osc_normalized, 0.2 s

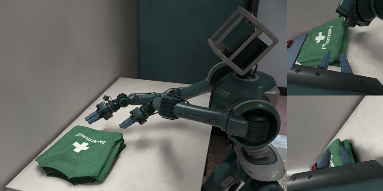R 742 -224 896, 85 29 -43, -20 -59 -78, 30. L 550 -148 910, 81 14 -57, -28 -76 -58, 30. Base. Camera 388 1134 1658, 4 -91 -41, -100 -4 -1

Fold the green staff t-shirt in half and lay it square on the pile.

[-0.050, -0.059, 0.066, -0.009, 0.013, -0.001, 0.45, -0.040, -0.004, 0.099, -0.029, 0.013, 0.006, 0.45, 0.000, 0.000, 0.000]
